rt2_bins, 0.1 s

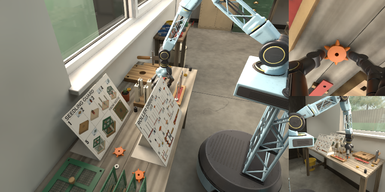R 673 48 26, 0 0 -100, 68 74 0, 55, tips 0 -40 176, 30 124 157, 0 38 178, -30 121 160. Camera 125 1133 877, 44 -66 -61, -84 -54 -3

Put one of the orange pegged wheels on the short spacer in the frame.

0 128 128 128 128 128 128 179 128 128 128 128 128 128 128 127 128 128 128 128
